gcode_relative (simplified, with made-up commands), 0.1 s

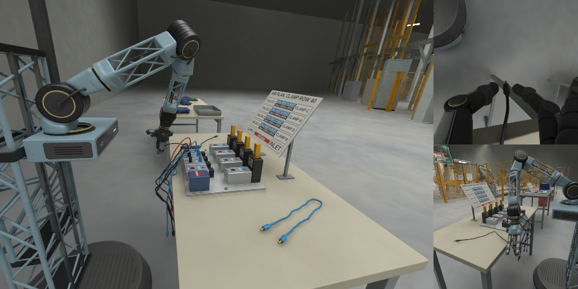R 355 464 830, -23 36 -90, -14 91 40, 26, tips 0 -26 176, 30 124 158, 0 23 178, -30 123 158. Base. Camera 417 -839 1309, 24 92 -32, 97 -23 5

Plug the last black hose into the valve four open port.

G91 G1 X3.2 Y1.8 Z-3.5 A0.0 B0.0 C0.0 S26.2
